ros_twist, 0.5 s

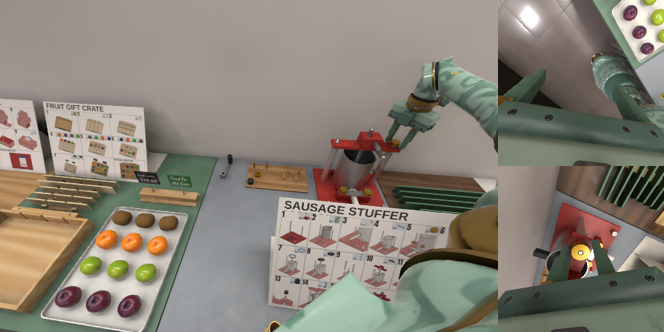R 339 -726 229, 0 1 -100, -100 1 0, 36. L 301 442 342, 1 0 -100, 0 -100 0, 110. Base. Camera 116 -41 627, 63 -36 -69, -49 -87 0

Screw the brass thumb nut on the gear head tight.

right_twist: {linear: {x: 0.001, y: -0.002, z: 0.000}, angular: {x: 0.01, y: 0.01, z: -0.39}}
right_gripper: {position: 0.021}
left_twist: {linear: {x: 0.000, y: 0.000, z: 0.000}, angular: {x: 0.00, y: 0.00, z: 0.00}}
left_gripper: {position: 0.110}
cmd_vel: {linear: {x: 0.000, y: 0.000}, angular: {z: 0.000}}
